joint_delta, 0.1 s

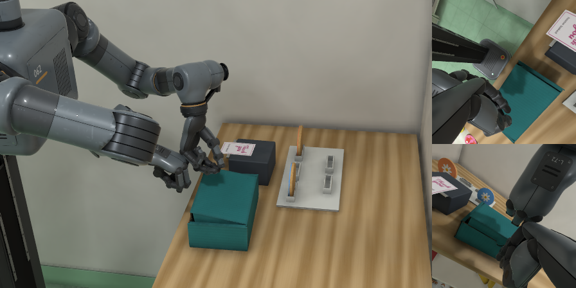R joints 79 21 -111 123 29 -96 141, 370 74 882, 9 1 -100, 98 -15 9, 0, tips 23 44 81, 23 47 124, 6 44 75, -13 40 67. L joints 20 37 -23 116 -128 98 29, 468 88 948, 67 -35 -66, 69 -4 72, 2, tips 17 -36 123, 24 -55 125, 6 -55 124, -13 -41 62. Torso joints 705. Base. Camera 727 -1244 1781, -16 85 -50, 99 16 -4

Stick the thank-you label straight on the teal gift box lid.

R502506507502508503494500t500500500i500500500m500501500r500500500 L488525530502517493473523t500511501i501488499m500487501r500499503 B500500500
